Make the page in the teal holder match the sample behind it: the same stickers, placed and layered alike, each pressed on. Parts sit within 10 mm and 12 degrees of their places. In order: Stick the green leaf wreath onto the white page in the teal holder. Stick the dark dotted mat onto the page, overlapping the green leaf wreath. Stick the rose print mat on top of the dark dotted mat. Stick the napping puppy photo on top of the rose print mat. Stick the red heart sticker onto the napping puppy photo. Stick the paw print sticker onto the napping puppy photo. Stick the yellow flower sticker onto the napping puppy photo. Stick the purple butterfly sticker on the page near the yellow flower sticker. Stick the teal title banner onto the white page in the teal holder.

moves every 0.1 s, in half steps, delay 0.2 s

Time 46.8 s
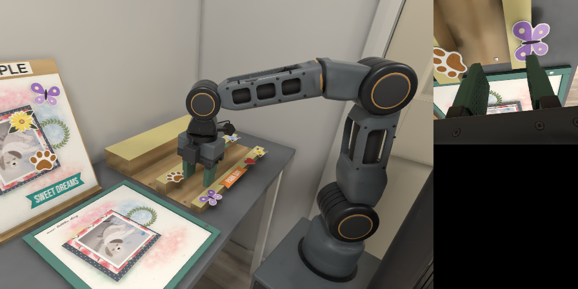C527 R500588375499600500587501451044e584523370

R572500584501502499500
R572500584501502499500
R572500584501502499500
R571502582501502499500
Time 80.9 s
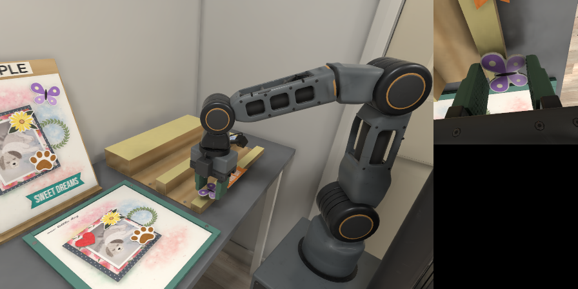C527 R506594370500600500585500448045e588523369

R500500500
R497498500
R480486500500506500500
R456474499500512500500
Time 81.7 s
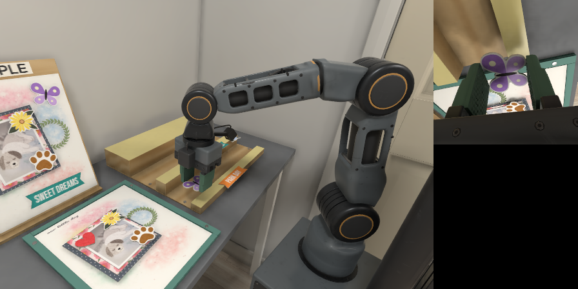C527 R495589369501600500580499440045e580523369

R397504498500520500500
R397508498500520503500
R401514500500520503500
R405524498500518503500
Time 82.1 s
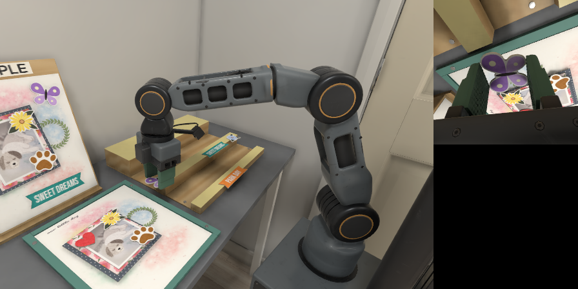C527 R470589369501600500569500427045e554532369

R424540500499512501500
R449552500
R475550500
R492538500
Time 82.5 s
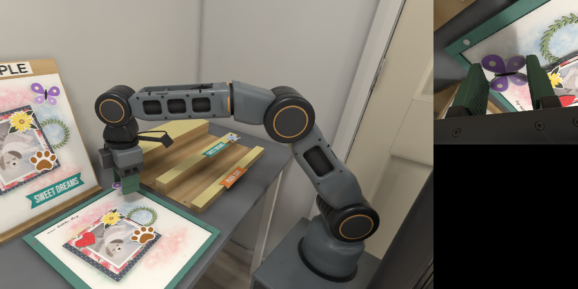C527 R455595369501600500562499421045e540541369

R500524500
R500514500
hold
hold
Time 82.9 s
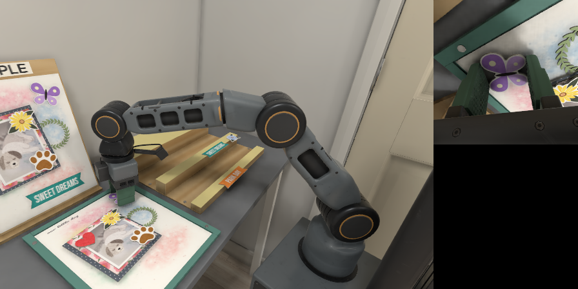C527 R453603369500600500562500421045e537544369

hold
R501500501500500500510
R501500501500500500508
hold
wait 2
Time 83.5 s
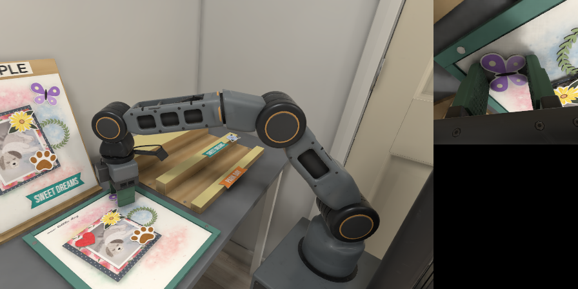C527 R453603369500600500562500421045e537544369

hold
R500496500
R500488500
R500488500500500500496
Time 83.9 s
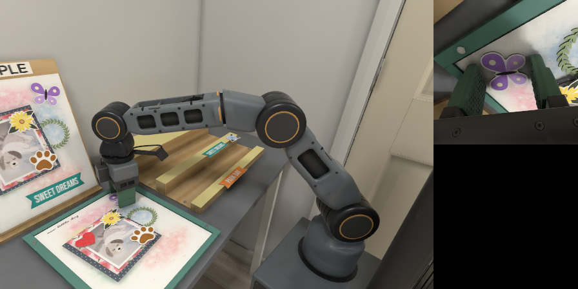C527 R453603369500600500562500421053e537544369

R500494500
R500498500500500500496
hold
R500500500500500500496
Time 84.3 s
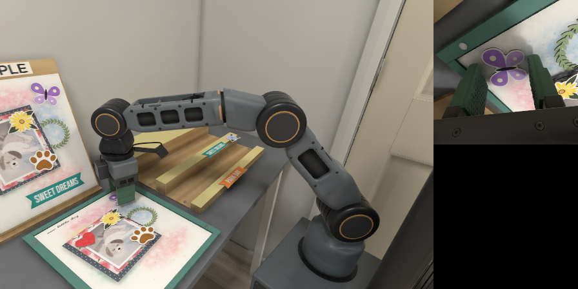C527 R453601369500600500562500421045e537544369

R500500500
R500500500500500500496
hold
R500500500500500500496
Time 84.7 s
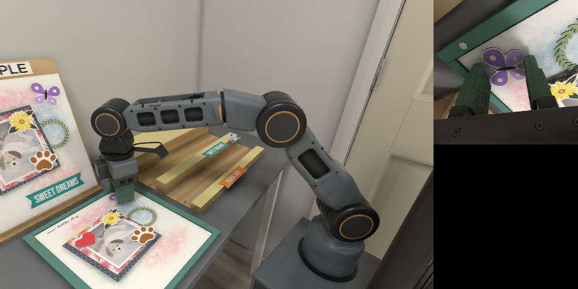C527 R453601369500600500562500421037e537544369

hold
R500500500500500500496
hold
R500500500500500500496
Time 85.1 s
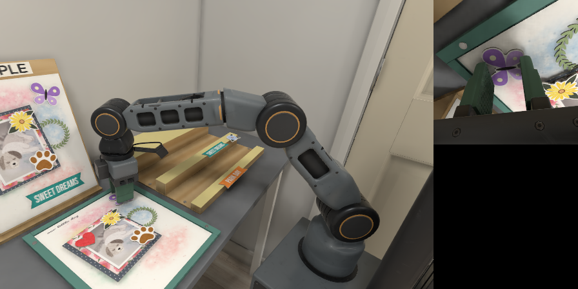C527 R453601369500600500562500421029e537544369

hold
R500500500500500500496
hold
R500500500500500500496
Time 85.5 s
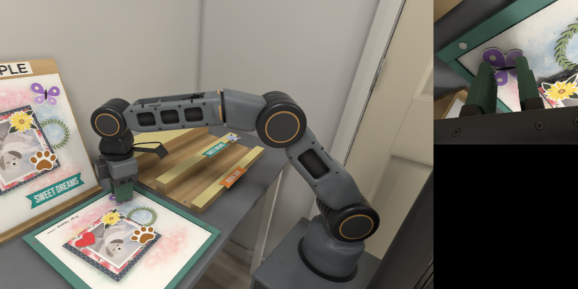C527 R453601369500600500562500421021e537544369

hold
R500500500500500500497
hold
R500504500
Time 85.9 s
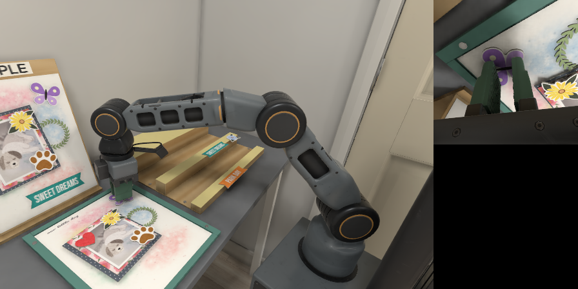C527 R452601369500600500562500421014e537544369

R500512500
R500514500
hold
hold
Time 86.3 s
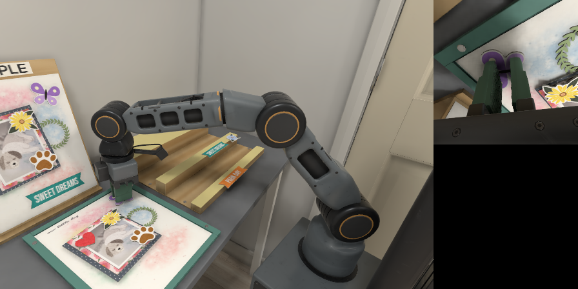C527 R452603369500600500562500421014e537544369

R501490501
R501476501
R504452504501498501500
R511436511500496500506
R531436531500492500500
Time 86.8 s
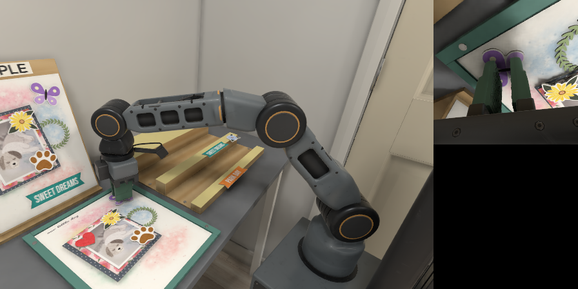C527 R453599369500600500562500422014e538544369

R552450552500490500511
R566470567500488500500
R571488571500488500516
R572498572501488499500
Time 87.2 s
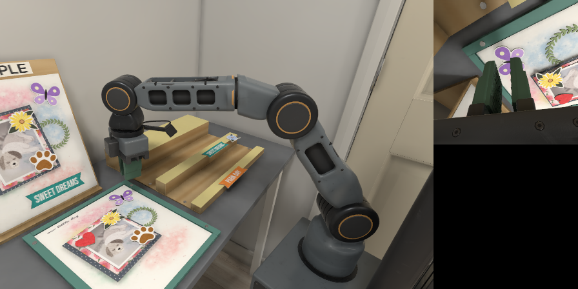C527 R459588375499600500566500425014e544538372

R575500572501486499517
R573500574500486500500
R573498574500488500500
R573500574501488499500
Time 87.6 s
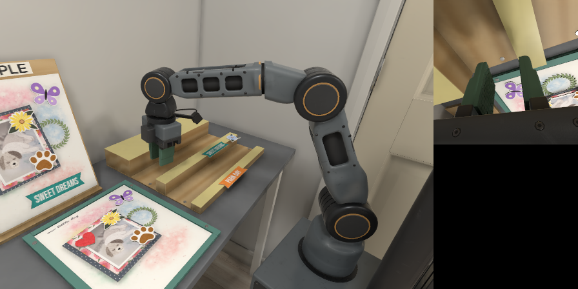C527 R475587391499600500573500432035e558530376

R575500572501488499500
R573500574501488499500
R572500572501488499503
R568502568501488499500
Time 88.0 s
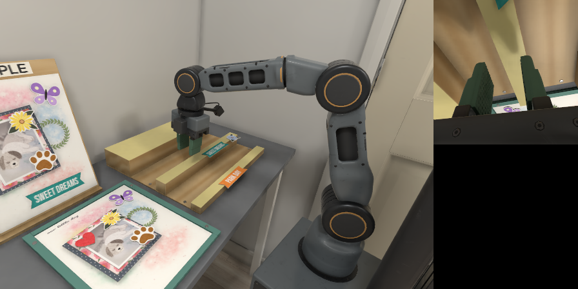C527 R491587407499600500579501439035e570526377

R559506560501490499500
R545512545
R528516531500498500500
R513512516
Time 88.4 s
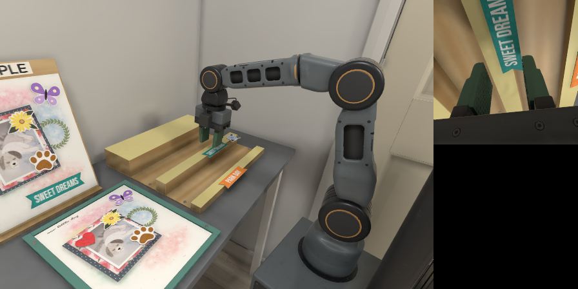C527 R505587422499600500584501446038e577525378

R504504504
R500500500501500499500
hold
R500502500
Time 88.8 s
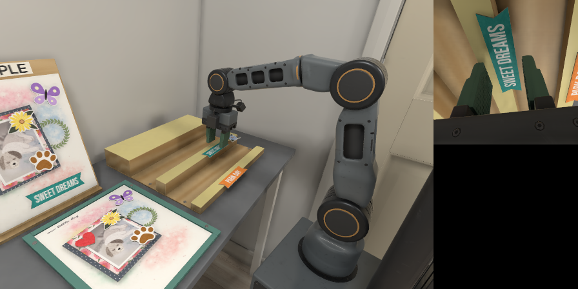C527 R509590426499600500585501447038e578524378

R499516501
R497530503500500497500
R499530501
R500520500
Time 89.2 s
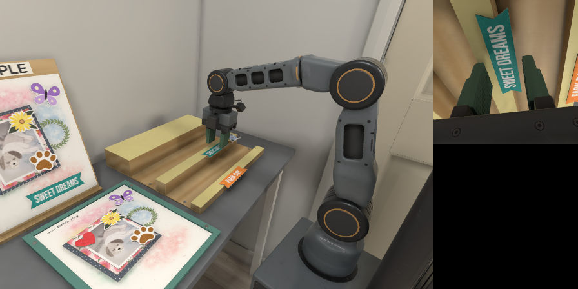C527 R509591426500600500585501447038e577524379

hold
hold
hold
R500502500500498500496
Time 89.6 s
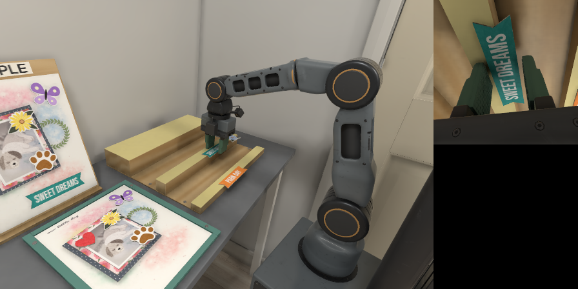C527 R509595426501600500585500447038e576525380

hold
R500502500500500500500
hold
R501502499500500500496
hold
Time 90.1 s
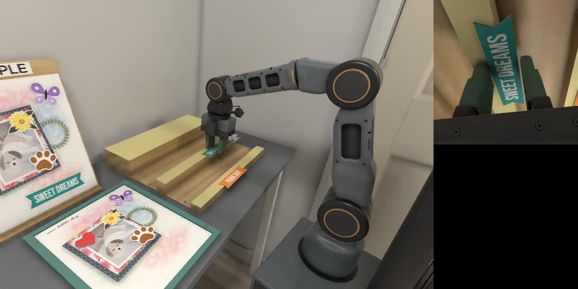C527 R509595426500600500585500447034e576525379

R501502499499500499496
hold
hold
hold
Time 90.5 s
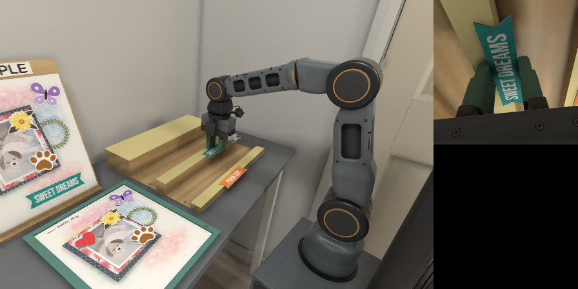C527 R509595426500600500585500447030e576525379

R500498500500500500496
R500488500
R499476499
R499466496
R497472494
R497486497
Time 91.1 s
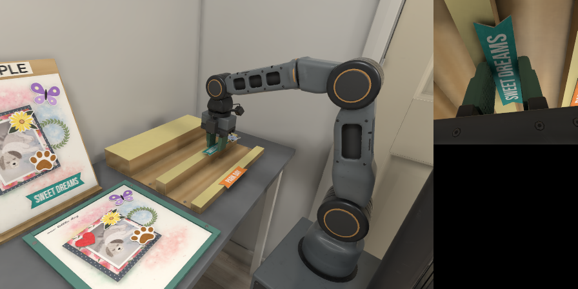C527 R509592426500600500585500447029e577525379

hold
hold
hold
R494500472
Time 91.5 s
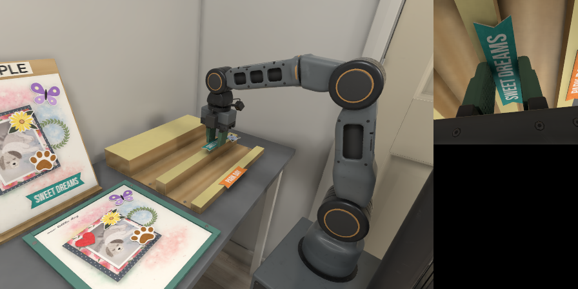C527 R508589425500600500585500447029e577525379

R489500443
R485500419
R480502407
R478500395
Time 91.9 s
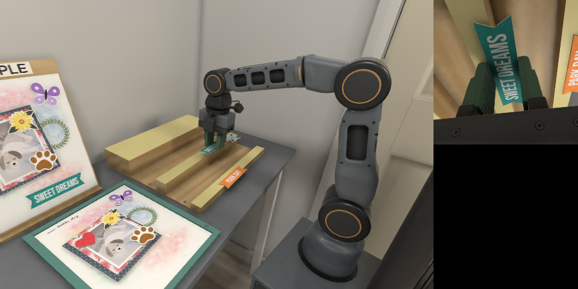C527 R506589415500600500585500447029e579524375

R478500392
R478500392
R478502392
R478502392
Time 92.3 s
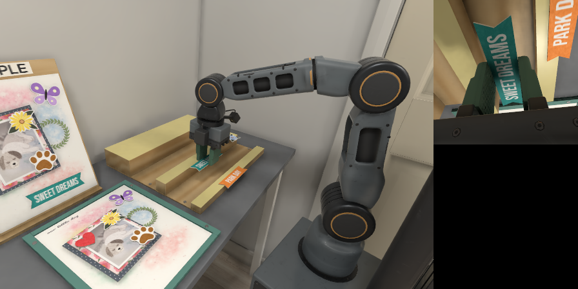C527 R502589394500600501585500447029e582523372

R478500392
R478500392
R478502392
R478502392
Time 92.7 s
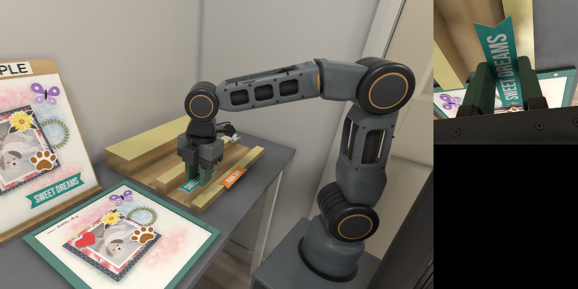C527 R498590371500600501585500447029e581523370

R478502392
R476506394
R478516398
R482536417
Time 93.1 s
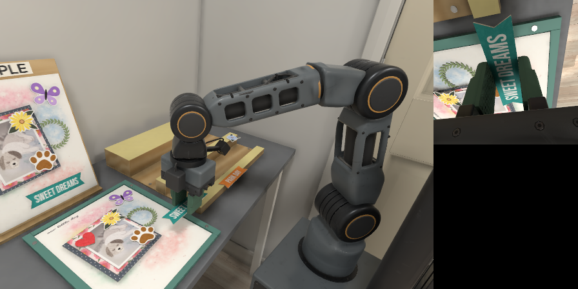C527 R493590348500600501585500447029e575524366

R487552442
R493552470
R497542489
R499526499
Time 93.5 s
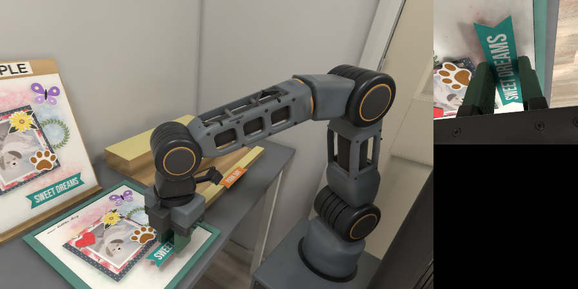C527 R490598332501600501585500447029e567527361

R500514500
hold
hold
hold
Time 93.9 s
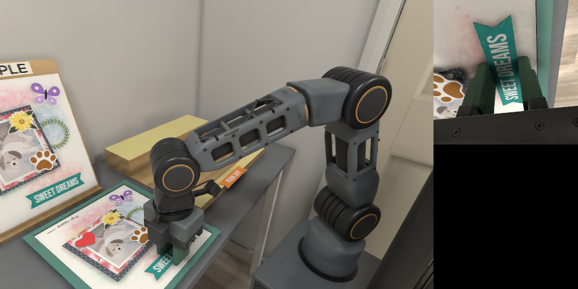C527 R490603331500600500585500447029e565528360

R500500500500500500510
R500500500500500500508
hold
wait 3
R500496500
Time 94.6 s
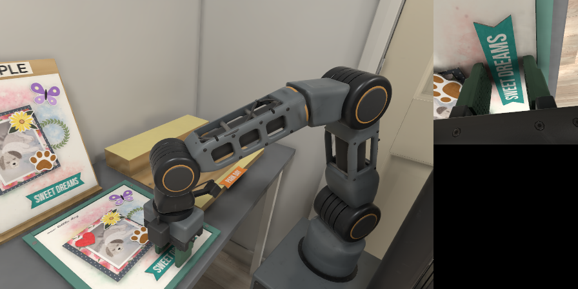C527 R490603331500600500585500447037e565528360

R500488500
R500488500500500500496
R500494500
R500498500500500500496
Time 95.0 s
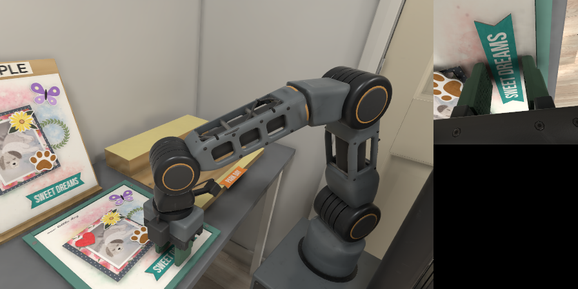C527 R490602331500600500585500447037e565528360

hold
R500500500500500500496
hold
R500500500500500500496
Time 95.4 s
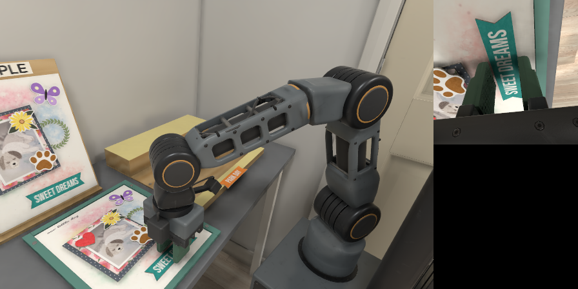C527 R490601331500600500585500447026e566527360

hold
R500500500500500500496
hold
R500500500500500500497
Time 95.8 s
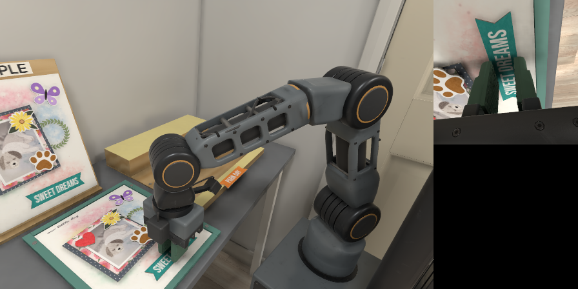C527 R490601331500600501585500447021e566528360

hold
R500506500
R501514501
R501514501
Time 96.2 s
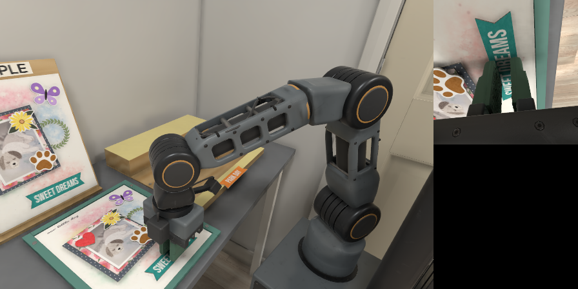C527 R490601331500600501585500447014e565528360

hold
R500506500
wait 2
R499494501
R499478501500500500510
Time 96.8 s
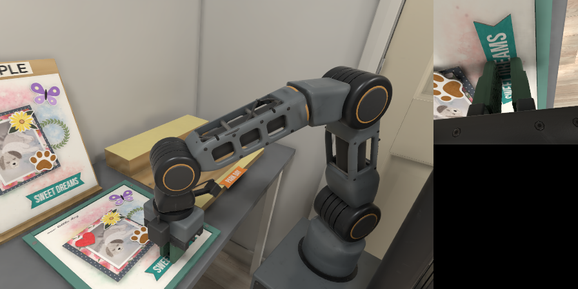C527 R490603331500600500585500447014e565528360

R500452500
R500432503500500500537
R501420516
R501416533500500500540
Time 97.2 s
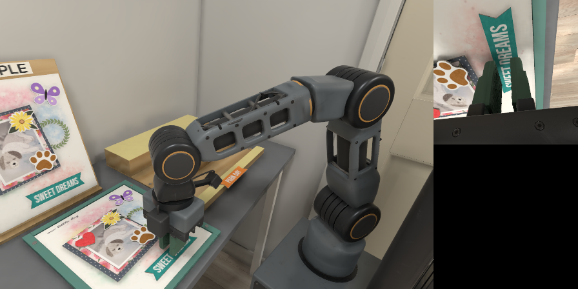C527 R490594332500600500585500447019e567527360

R503428557500500500540
R503444579500500500540
R503462593500500500540
R503476596500500500539
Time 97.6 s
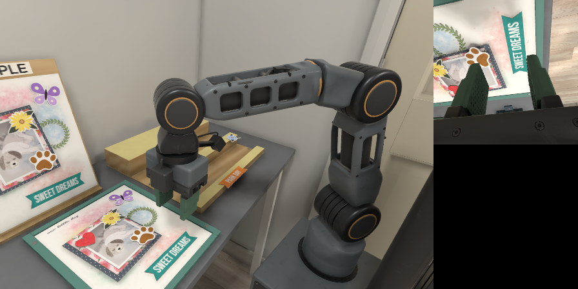C527 R490580341500600500585500447051e571526363

R504482589
R504486581
R503488565
R503492548
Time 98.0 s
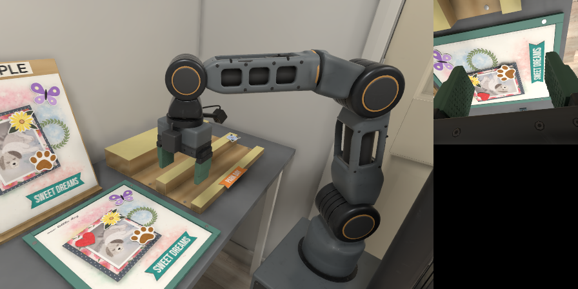C527 R491574360500600499585500447087e575524367

R500496525
R500500508
hold
hold
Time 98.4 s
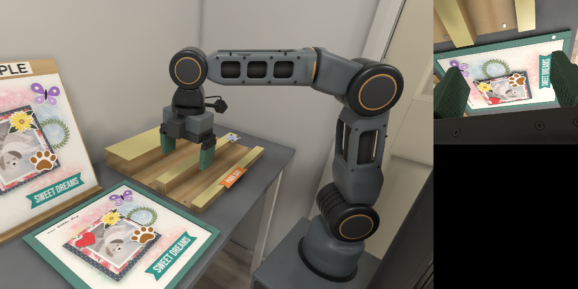C527 R491572369500600500585500447094e576524369

hold
hold
hold
hold
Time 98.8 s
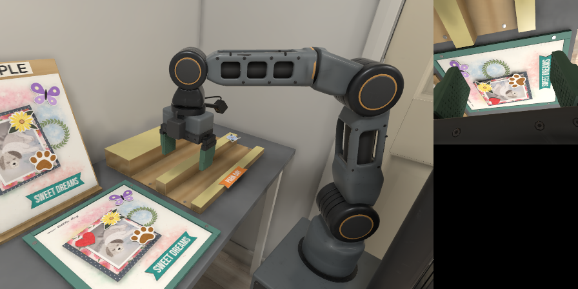C527 R491573369500600500585500447094e576524369

hold
hold
hold
hold
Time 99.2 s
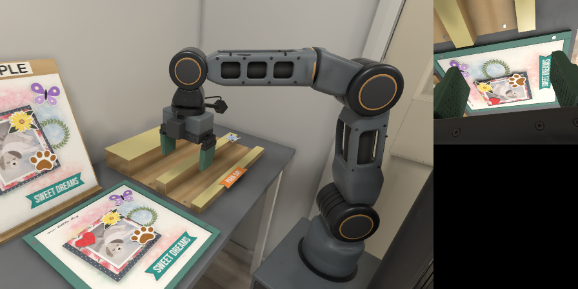C527 R491573369500600500585500447094e576524369

done
